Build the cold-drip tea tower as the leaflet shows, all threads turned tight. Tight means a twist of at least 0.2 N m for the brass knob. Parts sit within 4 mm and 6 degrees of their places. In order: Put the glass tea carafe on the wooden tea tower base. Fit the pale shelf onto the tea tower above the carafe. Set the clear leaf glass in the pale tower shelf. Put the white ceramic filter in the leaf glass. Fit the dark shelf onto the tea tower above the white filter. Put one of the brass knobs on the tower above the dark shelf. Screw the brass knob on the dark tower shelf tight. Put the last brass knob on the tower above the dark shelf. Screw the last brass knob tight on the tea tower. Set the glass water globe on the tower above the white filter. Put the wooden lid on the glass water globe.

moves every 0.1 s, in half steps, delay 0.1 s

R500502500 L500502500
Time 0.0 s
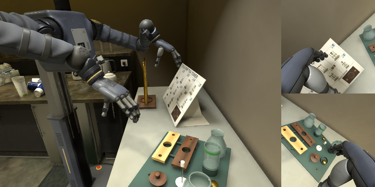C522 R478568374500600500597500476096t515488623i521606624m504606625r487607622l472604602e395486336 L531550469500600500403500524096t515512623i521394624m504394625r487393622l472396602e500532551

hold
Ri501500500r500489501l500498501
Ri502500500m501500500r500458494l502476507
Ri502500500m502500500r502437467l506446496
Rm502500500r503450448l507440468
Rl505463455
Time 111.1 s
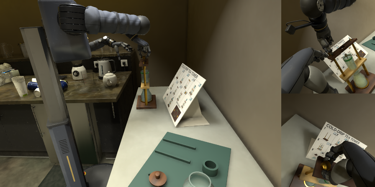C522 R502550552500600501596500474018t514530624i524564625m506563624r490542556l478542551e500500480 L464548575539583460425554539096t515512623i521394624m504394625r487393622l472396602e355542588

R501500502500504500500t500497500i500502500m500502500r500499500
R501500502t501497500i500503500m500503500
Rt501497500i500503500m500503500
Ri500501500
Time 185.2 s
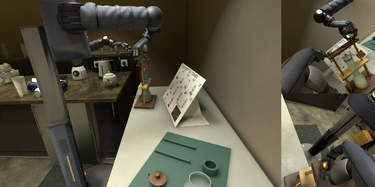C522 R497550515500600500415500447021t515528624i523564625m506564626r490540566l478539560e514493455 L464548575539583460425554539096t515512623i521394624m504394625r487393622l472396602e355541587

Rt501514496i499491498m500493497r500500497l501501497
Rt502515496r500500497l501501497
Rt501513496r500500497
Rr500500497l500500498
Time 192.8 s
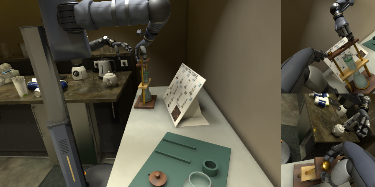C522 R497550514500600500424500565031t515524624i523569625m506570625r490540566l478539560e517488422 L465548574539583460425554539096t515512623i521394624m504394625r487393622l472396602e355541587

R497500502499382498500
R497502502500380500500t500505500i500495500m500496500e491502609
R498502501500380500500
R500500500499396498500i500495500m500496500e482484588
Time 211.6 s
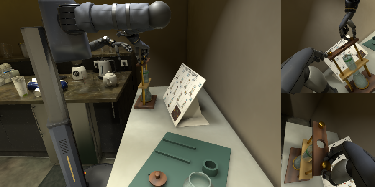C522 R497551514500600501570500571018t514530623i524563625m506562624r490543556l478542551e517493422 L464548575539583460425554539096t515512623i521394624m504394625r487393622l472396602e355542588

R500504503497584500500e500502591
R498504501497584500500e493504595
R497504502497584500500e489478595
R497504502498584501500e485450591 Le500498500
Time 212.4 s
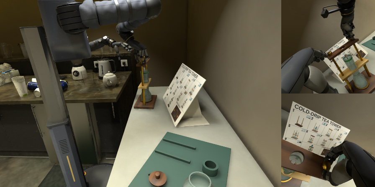C522 R497551514500600501590500456018t513529623i524563625m506562624r490543556l478542551e513482458 L464548574539583460425554539096t515512623i521394624m504394625r487393622l472396602e355541587

R502500503498548501500t501504499i500498499m500498499
Rt500499500i500501500m500501500
Rt500498500i500502500m500502500
R501500502t501497500i500503500m500503500
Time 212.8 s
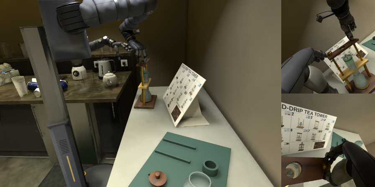C522 R497551514501600500574500433021t512527624i524564625m506563625r490543556l478542551e509477465 L464548575539583460425554539096t515512623i521394624m504394625r487393622l472396602e355541587

Rt501497500i500504500m500504500
hold
R499502498500490500500t501499500i500503500m500503500r500499502l500499501
R500502497500450500500r500498506l501498505e504476482
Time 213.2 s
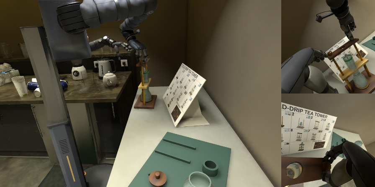C522 R497551515500600500574500433028t513524624i524568625m506567625r490543556l478542551e509476465 L464548575539583460425554539096t515512623i521394624m504394625r487393622l472396602e355541587

R502502499500412500500t502500500r500498504l500499504
R500500497500396500500i500501500r500497504l500499503e512462445
R500500497501392502500m500501500r500498504l500500502
R500500497500392500500e516472414
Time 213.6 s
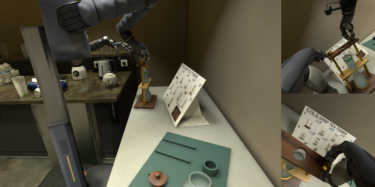C522 R497551515500600500600500491030t515524624i524569625m506569625r490540561l478540555e511471458 L464548575539583460425554539096t515512623i521394624m504394625r487393622l472396602e355541587

R500500497500392500500l501500502
R502500499500392500500r500500502l500500502e508480397
R502500499500402500500t500503500i500496500m500496500r500501502l501499503
R500500500503442500500t500510500i500489500m500489500
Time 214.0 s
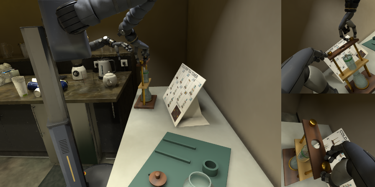C522 R497550514500600499575500566030t515524624i524570625m506570625r490539565l478540558e514466438 L465548575539583460425554539096t515512623i521394624m504394625r487393622l472396602e355541587

R500502500503480500500
Rt501505499i499499499m500500499l500500499
Rt502514495i498495497m500498497r500500497l500500498
Rt503524491i498491496m500494496l500500497
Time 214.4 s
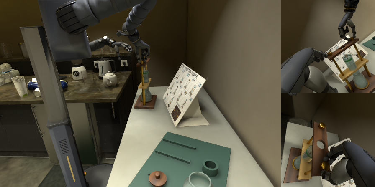C522 R497550514500600500563500578020t515529624i524564625m506564624r490540565l479539559e514465430 L464548575539583460425554539096t515512623i521394624m504394625r487393622l472396602e355541587

Rt503525490i498489496m500492496r500500497
R501506502t504525491i498486496m500490496r500500497l501501497
R501510504500506500500r500500497
R501508504498518501500r500500497l501501498e500500520
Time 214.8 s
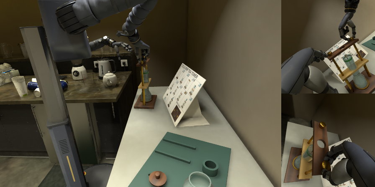C522 R497551514500600501563499578018t514531623i524564625m506563623r490540562l479540556e514466430 L464548574539583460425554539096t515512623i521394624m504394625r487393622l472396602e355541587

R501508502498530501500m499491497r500500497l500500498e499502531
R501508502500538500500e500506536
R501508502500538500500t505525491i498488496r500501498l500500498e500508536
R501508502498534501500e499506534
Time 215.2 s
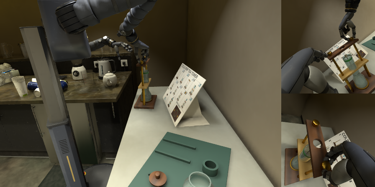C522 R497551514500600501578500562017t513530623i524563625m506562623r491540559l479540553e514466435 L464548575539583460425554539096t515512623i521394624m504394625r487393622l472396602e355541587

R501508502498530501500e499506531
R501508502500528500500t506525491r499501499l500501499e499506528
R501508502500526500500e498506527
R501508502500522500500
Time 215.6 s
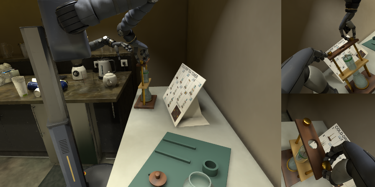C522 R497551514500600501591500542017t513530623i524563625m506562623r490541557l479541552e514467442 L464548575539583460425554539096t515512623i521394624m504394625r487393622l472396602e355541587

R501508502498520501500r500501499l500501499
R502508503498518501500
R502508503500516500500
hold
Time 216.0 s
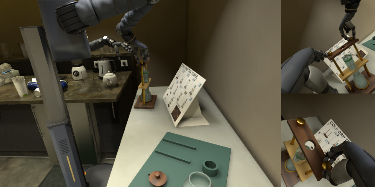C522 R497551514500600500595500532017t513530623i524563625m506562624r490542556l478542551e514468445 L464548574539583460425554539096t515512623i521394624m504394625r487393622l472396602e355541587

hold
R503508500498502501500
Rt508526490r500501499
hold
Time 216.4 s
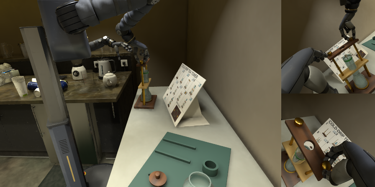C522 R497551514500600500595500530017t513530623i524563625m506562624r490542556l478542551e514469446 L464548574539583460425554539096t515512623i521394624m504394625r487393622l472396602e355541587

hold
R502508503500470500500
R502506503500444500500t505520493i498490497m500493498e504492451
R501506502500458500500t501507498i500497499m500498499
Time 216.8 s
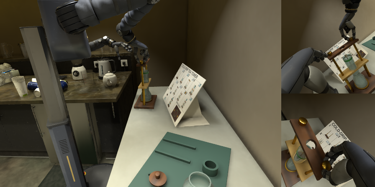C522 R497551514500600500590500543017t515530623i524564625m505561623r490543555l478542551e514468444 L464548575539583460425554539096t515512623i521394624m504394625r487393622l472396602e355541587

Rt497499500i501500500m500502500
R501506504t496498500i500501500m500503500
Rt497497500i500502500m500505501
Rt499497500i500503500
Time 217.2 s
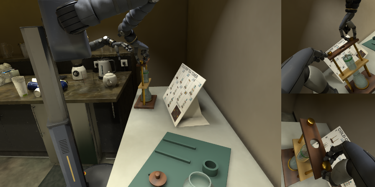C522 R497551514500600500584500554022t514528624i524565625m505564624r490543555l478542551e514467439 L464548575539583460425554539096t515512623i521394624m504394625r487393622l472396602e355541587

Rm500502500
hold
R500502500500494500500t501499500i500501500m500501500r500499502l500499501
R500498503500464500500t501499500m501502501r500498506l501498505
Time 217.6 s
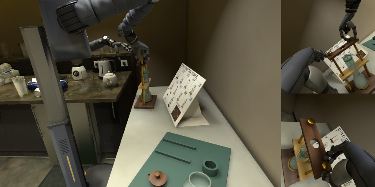C522 R497551514500600500584500554027t513525624i524568625m505566624r490543556l478542551e514467439 L464548575539583460425554539096t515512623i521394624m504394625r487393622l472396602e355541587

R498494501500438500500t502503501i499497501m501499502r500498510l501497509e497482441
R500496497500452500500t501508501i500492500m501494501
Rt501507499i499497499m500498499r500500504l500500503
Rt501515495i499495497m499496497r500500498l500501498
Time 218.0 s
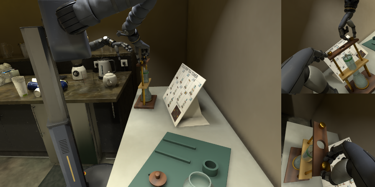C522 R497550514500600500563500578022t515528625i524564626m507565626r490541565l479539559e514465431 L464548575539583460425554539096t515512623i521394624m504394625r487393622l472396602e355542587

Rt502524490i498490496m499491495l501500497
Rt502524490i498488496m500490495r500500497l501500497
Rt503526490i498486496m500489496r500500497l501501498
R501504502t503525491l500500498
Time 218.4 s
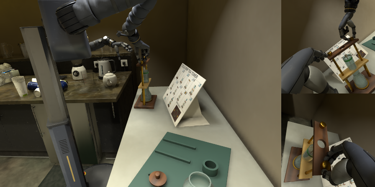C522 R497551514500600500563500578018t515531623i524564624m506564623r490541562l479539556e514465431 L464548575539583460425554539096t515512623i521394624m504394625r487393622l472396602e355542587

R501508502501502502500r500500497l500500498
R501508502501516502500t503526490l500500498
R500506500500530500500i498488496r500501497l500501498
R500506500498536501500
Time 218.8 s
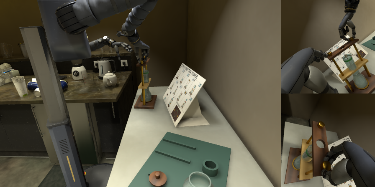C522 R497551514500600501568499573018t514530623i524563624m506563624r490541559l479540553e514467431 L464548574539583460425554539096t515512623i521394624m504394625r487393622l472396602e355541587

R502506499498538501500e498500537
R502506499498536501500t506526490r499501498l500501499
R502506499498532501500
R502506499500528500500
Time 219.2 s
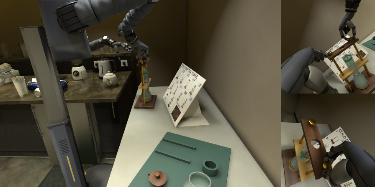C522 R497551515500600501585500553017t512530623i524562624m506564624r490542557l478541552e514467438 L464548575539583460425554539096t515512623i521394624m504394625r487393622l472396602e355541587

R502506499500524500500
R500506497498522501500
R500506497498522501500t509526490r500501499l500501499
R500506497498520501500
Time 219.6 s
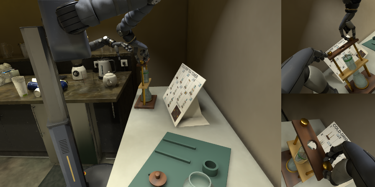C522 R497551515500600501592500538017t511531623i524562624m506564624r490542556l478541551e514469443 L464548575539583460425554539096t515512623i521394624m504394625r487393622l472396602e355541587

R500506497498516501500
hold
Rt511526490m499488496
hold
